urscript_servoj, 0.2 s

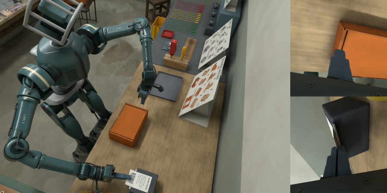R joints 67 62 -100 85 -100 -18 -86, 616 -308 83, 87 43 -23, -24 -4 -97, 1. L joints 113 26 -127 94 119 -60 59, 473 104 133, -5 -14 -99, 12 -98 13, 0. Torso joints 385. Base. Camera 804 -584 1100, -27 58 -77, 88 47 5
servoj([1.1619, 1.0787, -1.7480, 1.4752, -1.7391, -0.3133, -1.4929]) # right
rq_move(253) # right
servoj([1.9803, 0.4531, -2.2121, 1.6425, 2.0843, -1.0416, 1.0340]) # left
rq_move(255) # left
set_torso([0.385])
set_base([0.000, 0.000, 0.0000])

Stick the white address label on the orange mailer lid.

servoj([1.2666, 1.0605, -1.9057, 1.4701, -1.6656, -0.3666, -1.5023]) # right
rq_move(244) # right
servoj([1.9780, 0.4522, -2.2127, 1.6417, 2.0831, -1.0393, 1.0341]) # left
set_torso([0.386])
set_base([0.000, 0.000, -0.0004])
